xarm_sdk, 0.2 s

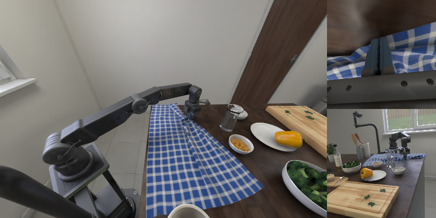R 605 -193 26, 0 0 -100, -39 -92 0, 2. Camera 83 -440 492, 59 55 -59, 69 -73 0
arm.set_servo_cartesian([604.6, -192.8, 26.0, -179.9, 0.0, -22.9])
arm.set_gripper_position(16)

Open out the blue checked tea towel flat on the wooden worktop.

arm.set_servo_cartesian([604.7, -192.7, 27.0, -179.9, -0.1, -23.0])
arm.set_gripper_position(14)
